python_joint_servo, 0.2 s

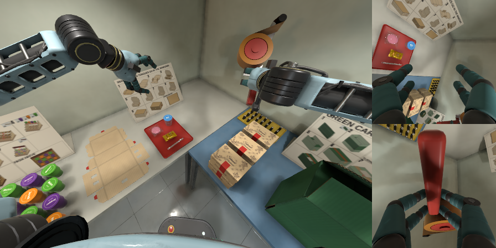R joints 113 54 -101 125 38 -80 -3, 585 -200 438, 91 -16 -39, 18 98 0, 16, tips 18 -17 128, 19 15 128, -19 15 129, -19 -17 129. L joints 109 64 -87 115 81 -66 -145, 564 205 426, 66 -24 -71, 67 -24 70, 81, tips 19 49 131, 19 -48 131, -19 -48 131, -19 48 131. Torso joints 772. Base. Head 6 49. Camera 140 12 668, 65 6 -76, 10 -100 0
right.servo_j([1.967, 0.948, -1.759, 2.180, 0.663, -1.393, -0.056])
right.gripper.move(0.016)
right.move_thumb(0.018, -0.017, 0.128)
right.move_index(0.019, 0.015, 0.128)
right.move_middle(-0.019, 0.015, 0.129)
right.move_ring(-0.019, -0.017, 0.129)
left.servo_j([1.894, 1.122, -1.526, 2.003, 1.411, -1.151, -2.530])
left.gripper.move(0.081)
left.move_thumb(0.019, 0.049, 0.131)
left.move_index(0.019, -0.048, 0.131)
left.move_middle(-0.019, -0.048, 0.131)
left.move_ring(-0.019, 0.048, 0.131)
torso.move(0.772)
base.move(0.000, 0.000, 0.000)
head.move(0.098, 0.851)

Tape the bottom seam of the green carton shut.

right.servo_j([1.967, 0.953, -1.759, 2.194, 0.646, -1.399, -0.044])
right.gripper.move(0.001)
right.move_thumb(0.019, -0.005, 0.123)
right.move_index(0.019, -0.007, 0.118)
right.move_middle(-0.019, -0.008, 0.116)
right.move_ring(-0.019, 0.008, 0.117)
left.servo_j([1.897, 1.129, -1.524, 2.012, 1.410, -1.153, -2.526])
base.move(-0.030, -0.003, -0.087)
head.move(0.101, 0.851)
